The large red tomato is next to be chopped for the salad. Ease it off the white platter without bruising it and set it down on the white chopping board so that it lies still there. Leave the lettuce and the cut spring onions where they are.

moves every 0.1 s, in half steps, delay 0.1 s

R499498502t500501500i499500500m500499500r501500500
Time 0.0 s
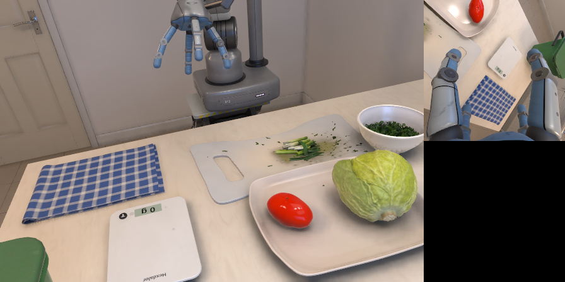C532 R484557415494586449403482481126t500427623i572500623m500572623r428500623e495508511

R509506492501500498500t500512500i488500500m500488500r512500500
R525518479501502496500
R543532463502502494500t500511499i490500499m500490499r510500499
R554540454502504494500t500504500i501500500m500501500r499500500
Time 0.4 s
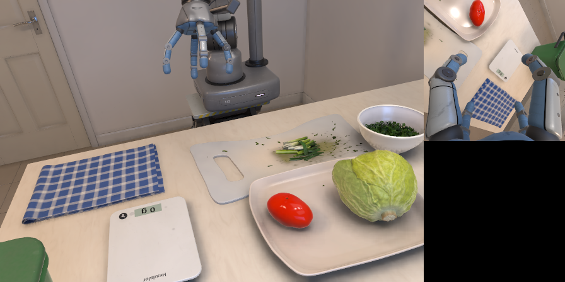C532 R488560411495586450403484482110t500438624i561500624m500562624r438500624e496508508

R562546448502504492500t500506502i487500502m500487502r513500502
R567550445504504489500t500498500i496500500m500496500r504500500
R566552447504506489500t500499499i498500499m500498499r502500499
R566554447504506489500t500500499i502500499m500502499r498500499
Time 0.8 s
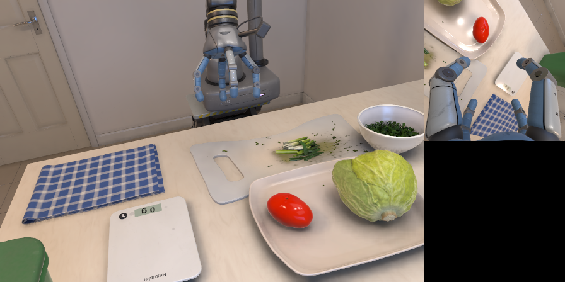C532 R502571399499588453402491485100t500442624i554500624m500554624r446500624e499514496

R565556447504506489500t500509501i487500500m500487500r513500500
R561560450504504489500t500521500i469500497m500469497r531500497
R551560455501504490500t500500499i502500499m500502499r498500499
R540558458500504492500
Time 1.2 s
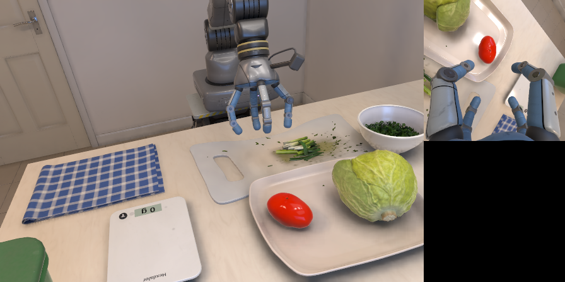C532 R516585388504590456401499489072t500454624i539500623m500539623r461500623e504525482

R530554465502502492500t500489499
R517550472502502494500
R507532483
R502512494
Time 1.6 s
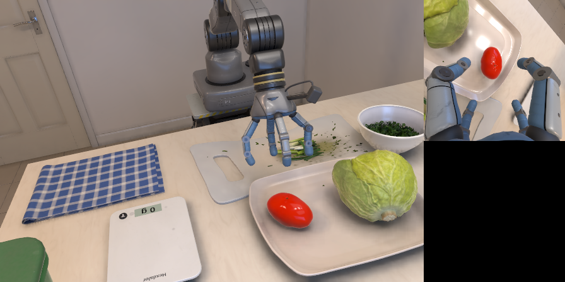C532 R522597380506590457400503492099t500444623i555500623m500555623r445500623e507537472

Rr499500500
R497496503
hold
hold
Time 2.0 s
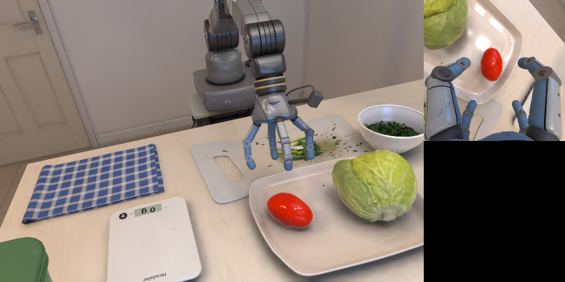C532 R523597380507590457400503492099t500444623i556500623m500556623r444500623e507538471

hold
hold
R497494503
hold
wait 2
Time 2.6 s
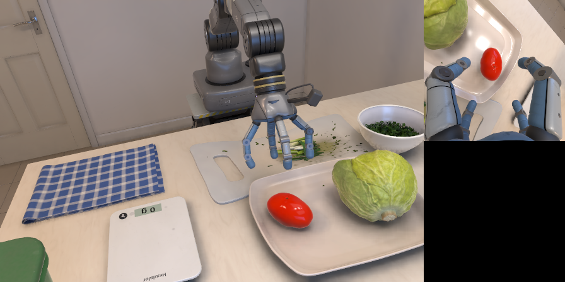C532 R522597380507590457400503492099t500444623i556500623m500556623r444500623e507538472

R501516498t500502500i497500500m500497500r502500500
R502536492i499500500m500499500
R504548487499500498500
R503552484
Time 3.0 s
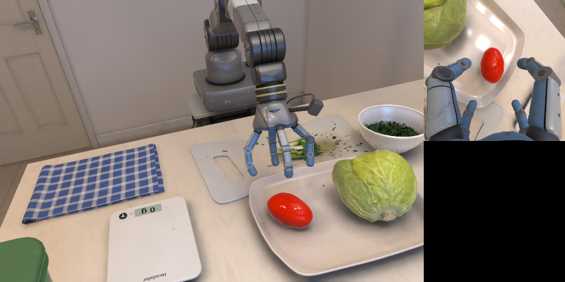C532 R523603379507590457400503492096t500445623i555500623m500555623r445500623e507540470

R501552484
R503546482
R503538484
R502532486
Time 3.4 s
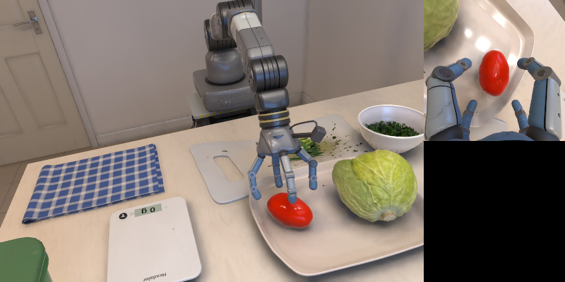C532 R524614374508590457400504492096t500445623i555500623m500555623r445500623e508550466

R499526489
R500520492
hold
hold
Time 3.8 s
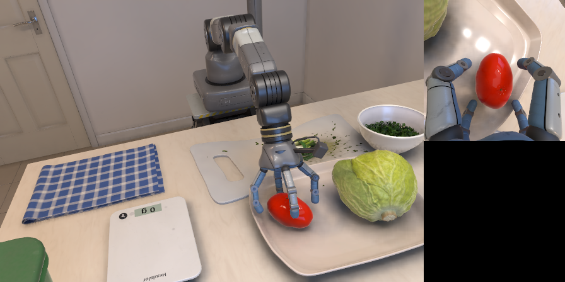C532 R524619372508590457400504492096t500445623i555500623m500555623r445500623e508558463

hold
R498498501
Rt500505500i493500500m500493500r507500500
R499500502t500511500i487500500m500487500r513500500
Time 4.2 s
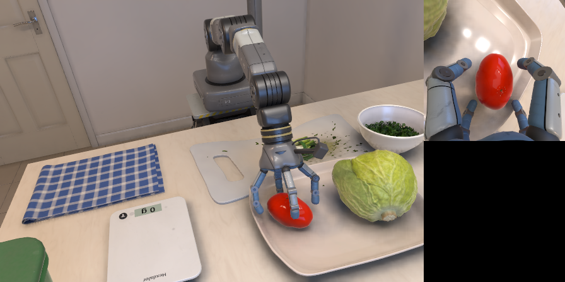C532 R524620372508590457400504492096t500445623i555500623m500555623r445500623e508559463

R500500500i487500500m500487500r513500500
R500500500t500508500i487500500m500487500r512500500
R500500500t500505500i488500500m500488500r512500500
Rt500504500i488500500m500488500r512500500
